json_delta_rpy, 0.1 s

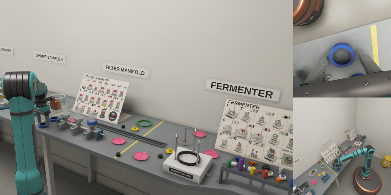R 304 523 28, 0 0 -100, -30 95 0, 72. Base. Camera -167 -1050 745, 62 72 -33, 76 -64 3

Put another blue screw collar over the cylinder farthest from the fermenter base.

{"arm": {"position": {"x": 0.0, "y": 0.1, "z": -1.0}, "grip": 0.29}}
